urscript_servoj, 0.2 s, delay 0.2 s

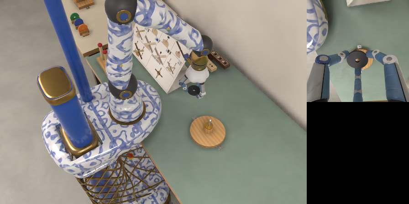R joints 17 0 -4 134 1 47 15, 334 -102 186, 0 1 -100, 81 -59 -1, 47, tips 0 -32 146, 27 15 146, -27 16 146. Torso joints 586. Base. Camera -178 -639 1103, 29 51 -81, 85 -52 -2
servoj([0.2942, -0.0066, -0.0710, 2.3334, 0.0140, 0.8230, 0.2544])
rq_move(171)
set_thumb([0.000, -0.032, 0.146])
set_index([0.027, 0.015, 0.146])
set_middle([-0.027, 0.016, 0.146])
set_torso([0.586])
set_base([0.000, 0.000, 0.0000])

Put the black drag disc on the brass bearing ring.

servoj([0.4344, 0.1127, -0.1990, 2.1760, 0.0360, 0.8575, -0.0261])
rq_move(198)
set_thumb([0.000, -0.023, 0.144])
set_index([0.014, 0.007, 0.142])
set_middle([-0.014, 0.008, 0.141])
